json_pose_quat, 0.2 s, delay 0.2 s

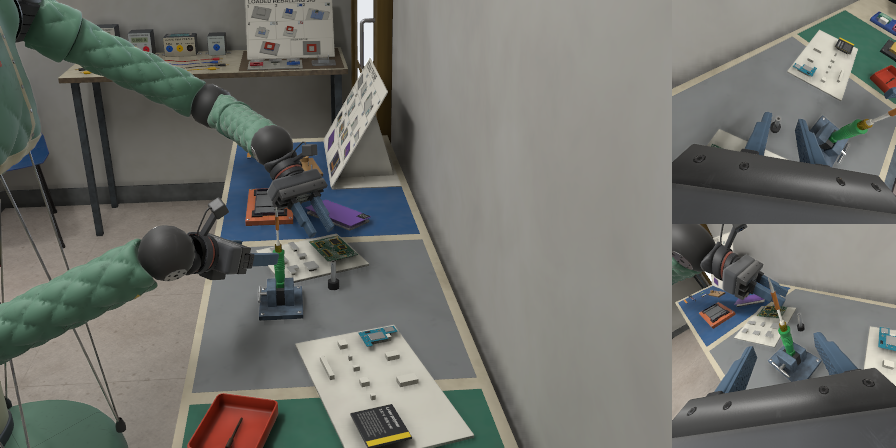R 703 -297 143, 54 76 -37, 81 -58 0, 80. L 815 -148 124, 49 -60 -62, -77 -63 0, 34. Base. Camera 903 -1485 743, -4 91 -42, 100 3 -2
{"right": {"position": [0.703, -0.297, 0.143], "rotation": [0.257, -0.737, -0.379, -0.497], "gripper": 0.080}, "left": {"position": [0.815, -0.148, 0.124], "rotation": [0.186, 0.815, -0.385, 0.391], "gripper": 0.034}, "base": [0.000, 0.000, 0.000]}

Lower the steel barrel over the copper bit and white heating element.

{"left": {"position": [0.819, -0.147, 0.077]}}
